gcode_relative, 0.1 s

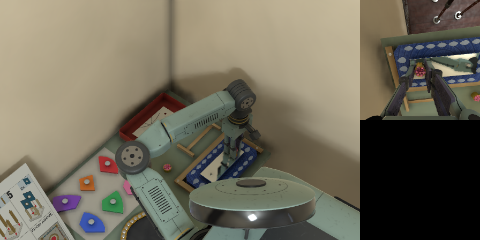R 427 -440 52, 0 0 -100, 19 98 0, 25. Base. Camera -103 618 1559, 37 -53 -76, -81 -58 1

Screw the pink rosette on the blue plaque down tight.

G91 G1 X-0.1 Y0.0 Z-0.5 A0.0 B0.0 C6.4 S14.0
